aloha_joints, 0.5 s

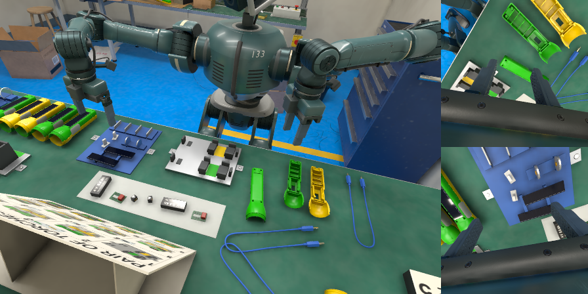R joints 122 70 -109 106 -77 98 -136, 413 -361 129, 0 -1 -100, 16 99 -1, 110. L joints 144 52 -123 122 -57 84 -3, 348 211 172, 1 -1 -100, 88 47 1, 55. Torso joints 258. Base. Camera 894 137 571, -72 -16 -67, -27 96 6
[2.522, 0.900, -2.148, 2.129, -0.999, 1.474, -0.048, 0.50, 2.128, 1.217, -1.909, 1.845, -1.346, 1.710, -2.369, 1.00, 0.258, 0.000, 0.000, 0.000]

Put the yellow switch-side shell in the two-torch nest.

[2.436, 1.167, -2.172, 2.178, -1.203, 1.568, 0.489, 0.50, 2.129, 1.216, -1.908, 1.844, -1.346, 1.712, -2.369, 1.00, 0.257, 0.000, 0.000, 0.000]
